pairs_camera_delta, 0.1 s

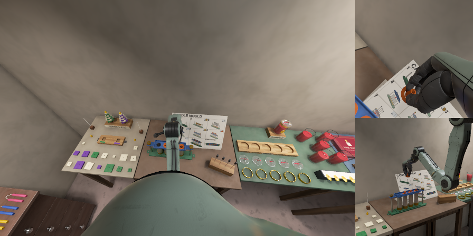R -13 67 844, 17 50 85, -8 -86 51, 4, tips 19 43 148, 30 67 150, 8 65 149, -14 52 68. Base. Camera 998, 0 -63 -78

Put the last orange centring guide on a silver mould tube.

position x=-44 y=+30 z=+10 rotation rx=-0.1 ry=+0.3 rz=+0.3 grip=-4 thumb thumb_x=+3 thumb_y=+10 thumb_z=-3 index index_x=-1 index_y=-7 index_z=-2 middle middle_x=+0 middle_y=-1 middle_z=-1 ring ring_x=+0 ring_y=-1 ring_z=+0 | base forward=+0 left=+0 turn_left=+0.0
